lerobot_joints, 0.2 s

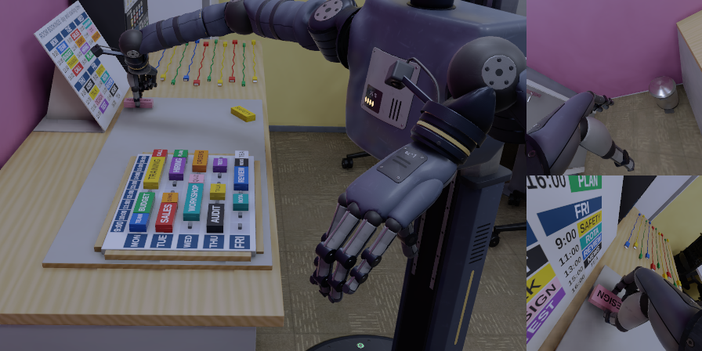R joints 53 83 -75 49 -118 70 -86, 313 -842 35, 0 0 -100, -45 -89 0, 15, tips 15 26 124, 15 68 125, 7 44 71, -10 40 63, -21 39 57. L joints 75 87 -50 126 80 -82 39, 440 359 276, 0 0 -100, -100 0 0, 96, tips 15 12 123, 21 -106 124, 4 -106 125, -13 -107 122, -28 -104 102. Torso joints 657. Base. Camera 790 743 638, -44 -77 -46, -88 48 3
{"right_j1.pos": 53.4, "right_j2.pos": 82.8, "right_j3.pos": -74.8, "right_j4.pos": 48.8, "right_j5.pos": -118.5, "right_j6.pos": 69.5, "right_j7.pos": -85.9, "right_grip.pos": 16, "right_thumb_x.pos": 15.0, "right_thumb_y.pos": 25.8, "right_thumb_z.pos": 124.0, "right_index_x.pos": 15.5, "right_index_y.pos": 67.6, "right_index_z.pos": 124.9, "right_middle_x.pos": 6.6, "right_middle_y.pos": 43.8, "right_middle_z.pos": 70.7, "right_ring_x.pos": -9.5, "right_ring_y.pos": 40.3, "right_ring_z.pos": 63.2, "right_little_x.pos": -20.6, "right_little_y.pos": 38.7, "right_little_z.pos": 57.0, "left_j1.pos": 74.9, "left_j2.pos": 86.6, "left_j3.pos": -50.5, "left_j4.pos": 126.2, "left_j5.pos": 80.4, "left_j6.pos": -81.6, "left_j7.pos": 39.3, "left_grip.pos": 100, "left_thumb_x.pos": 15.1, "left_thumb_y.pos": 12.0, "left_thumb_z.pos": 123.1, "left_index_x.pos": 21.1, "left_index_y.pos": -105.7, "left_index_z.pos": 124.2, "left_middle_x.pos": 4.0, "left_middle_y.pos": -106.2, "left_middle_z.pos": 125.3, "left_ring_x.pos": -12.5, "left_ring_y.pos": -106.9, "left_ring_z.pos": 121.5, "left_little_x.pos": -28.1, "left_little_y.pos": -104.4, "left_little_z.pos": 102.2, "t1.pos": 657.1, "forward.pos": 0.0, "left.pos": 0.0, "turn_left.pos": 0.0}

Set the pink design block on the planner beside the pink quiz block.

{"right_j1.pos": 55.3, "right_j2.pos": 85.0, "right_j3.pos": -73.5, "right_j4.pos": 52.5, "right_j5.pos": -119.8, "right_j6.pos": 73.5, "right_j7.pos": -85.0, "right_grip.pos": 0, "right_thumb_x.pos": 15.8, "right_thumb_y.pos": 38.7, "right_thumb_z.pos": 120.3, "right_index_x.pos": 17.2, "right_index_y.pos": 53.7, "right_index_z.pos": 122.2, "right_middle_x.pos": 6.5, "right_middle_y.pos": 43.8, "right_middle_z.pos": 68.4, "right_ring_x.pos": -9.6, "right_ring_y.pos": 40.4, "right_ring_z.pos": 60.8, "right_little_x.pos": -20.0, "right_little_y.pos": 39.8, "right_little_z.pos": 54.4, "left_j1.pos": 74.9, "left_j2.pos": 86.7, "left_j3.pos": -50.5, "left_j4.pos": 126.2, "left_j5.pos": 80.5, "left_j6.pos": -81.6, "left_j7.pos": 39.3, "left_grip.pos": 100, "left_thumb_x.pos": 15.1, "left_thumb_y.pos": 12.0, "left_thumb_z.pos": 123.1, "left_index_x.pos": 21.1, "left_index_y.pos": -105.7, "left_index_z.pos": 124.2, "left_middle_x.pos": 4.0, "left_middle_y.pos": -106.2, "left_middle_z.pos": 125.3, "left_ring_x.pos": -12.5, "left_ring_y.pos": -106.9, "left_ring_z.pos": 121.5, "left_little_x.pos": -28.1, "left_little_y.pos": -104.4, "left_little_z.pos": 102.2, "t1.pos": 657.1, "forward.pos": 0.0, "left.pos": 0.0, "turn_left.pos": 0.0}
